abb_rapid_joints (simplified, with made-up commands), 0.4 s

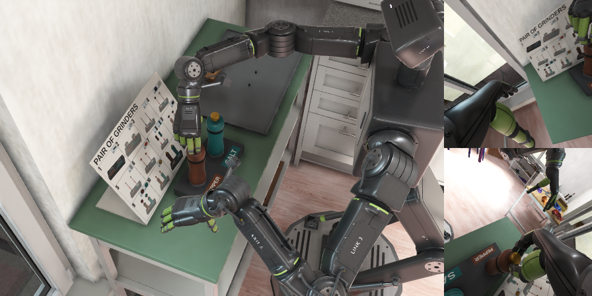R joints 87 0 -83 46 113 -73 -61, 542 99 993, 1 -1 -100, -22 98 -1, 23, tips 15 27 124, 24 65 125, 6 65 126, -10 40 66, -21 39 60. L joints 32 59 -9 114 56 -90 25, 475 369 1023, 0 0 -100, -100 0 0, 96, tips 15 12 123, 21 -106 124, 4 -106 125, -13 -107 122, -28 -104 102. Torso joints 436. Base. Camera 260 935 2085, 15 -60 -78, -97 -23 0
T_ROB_R: MoveAbsJ [86.7,-0.2,-82.5,46.3,113.2,-72.9,-60.5], v10, fine, tool0;
T_ROB_R: g_MoveTo 22.8;
T_ROB_R: Set_thumb [14.9,27.0,124.2];
T_ROB_R: Set_index [23.9,64.9,125.4];
T_ROB_R: Set_middle [6.3,64.8,125.7];
T_ROB_R: Set_ring [-9.9,40.2,66.3];
T_ROB_R: Set_little [-21.1,38.9,59.9];
T_ROB_L: MoveAbsJ [31.9,59.0,-8.8,113.8,56.2,-90.5,24.8], v10, fine, tool0;
T_ROB_L: g_MoveTo 96.0;
T_ROB_L: Set_thumb [15.0,12.0,123.1];
T_ROB_L: Set_index [21.1,-105.6,124.2];
T_ROB_L: Set_middle [4.0,-106.2,125.3];
T_ROB_L: Set_ring [-12.6,-106.9,121.5];
T_ROB_L: Set_little [-28.1,-104.4,102.2];
Set_torso [435.9];
Set_base [0.0,0.0,0.0];

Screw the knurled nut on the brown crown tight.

T_ROB_R: MoveAbsJ [90.2,8.7,-91.2,68.3,100.2,-53.7,-17.9], v300, fine, tool0;
T_ROB_R: g_MoveTo 5.0;
T_ROB_R: Set_thumb [16.3,40.4,120.4];
T_ROB_R: Set_index [23.0,59.3,123.3];
T_ROB_R: Set_middle [6.4,57.5,122.7];
T_ROB_R: Set_ring [-9.9,40.2,63.3];
T_ROB_R: Set_little [-20.1,38.9,56.7];
T_ROB_L: MoveAbsJ [31.7,59.1,-8.7,113.8,56.1,-90.3,24.8], v10, fine, tool0;
Set_torso [437.5];
Set_base [0.0,-0.1,0.0];
